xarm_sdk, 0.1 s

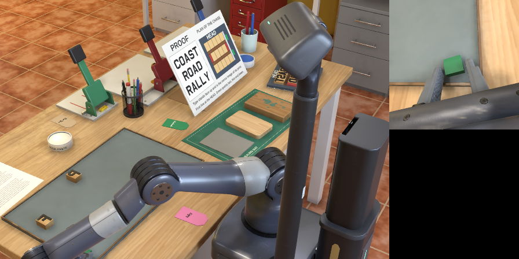R 435 399 28, 19 -75 -64, -97 -24 0, 38. Base. Camera -416 1110 1189, 46 -68 -57, -83 -55 0
arm.set_servo_cartesian([435.0, 399.0, 28.2, -179.7, -50.2, -76.5])
arm.set_gripper_position(293)
base.move(0.0, 0.0, 0.0)

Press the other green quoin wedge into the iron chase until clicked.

arm.set_servo_cartesian([435.0, 399.2, 24.5, -179.6, -50.1, -76.4])
